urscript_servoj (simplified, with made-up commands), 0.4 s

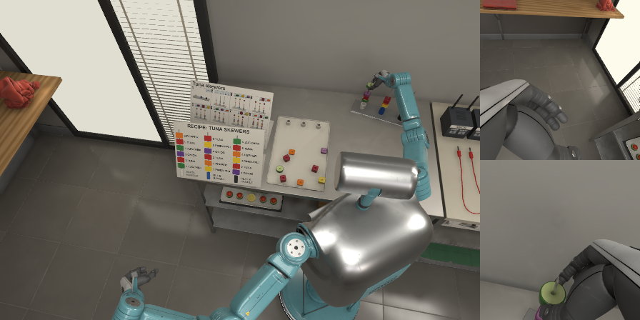R joints 56 48 -10 57 38 -65 43, 625 -582 186, 36 29 -89, 61 -79 -1, 18, tips 16 24 124, 15 69 125, 7 45 63. L joints 110 115 -68 70 102 -96 36, 218 684 340, 37 -64 -67, -52 -74 42, 36, tips 15 -21 125, 21 -72 126, 4 -72 125. Torso joints 352. Base. Camera -176 470 1433, 49 -19 -85, -45 -89 -6
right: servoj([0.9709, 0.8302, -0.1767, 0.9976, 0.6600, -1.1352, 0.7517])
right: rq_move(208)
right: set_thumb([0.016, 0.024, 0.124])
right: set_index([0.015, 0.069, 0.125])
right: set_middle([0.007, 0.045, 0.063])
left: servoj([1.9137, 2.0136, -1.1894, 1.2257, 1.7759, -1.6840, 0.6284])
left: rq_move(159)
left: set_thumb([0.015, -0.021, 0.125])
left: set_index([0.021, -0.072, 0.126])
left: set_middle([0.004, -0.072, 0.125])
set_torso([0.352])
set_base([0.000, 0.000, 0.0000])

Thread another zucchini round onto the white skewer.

right: servoj([0.9001, 0.8048, -0.1632, 0.9593, 0.6581, -1.0386, 0.7416])
right: rq_move(248)
right: set_thumb([0.016, 0.035, 0.122])
right: set_index([0.017, 0.058, 0.123])
left: set_thumb([0.015, -0.022, 0.125])
left: set_index([0.021, -0.073, 0.126])
left: set_middle([0.005, -0.073, 0.125])
